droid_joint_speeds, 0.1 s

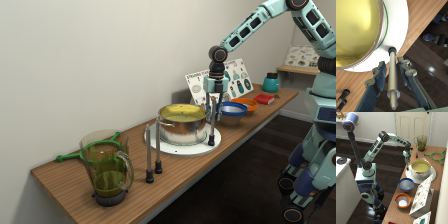R joints -26 40 0 93 1 48 -95, 514 235 152, 0 1 -100, -87 -50 0, 30. Torso joints 429. Base. Camera 362 1216 564, 33 -87 -37, -93 -36 0

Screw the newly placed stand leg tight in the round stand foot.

[0.40, 0.02, 0.55, -0.02, -0.44, 0.06, -1.76, 0.78, 0.000, 0.000, 0.000, 0.00]
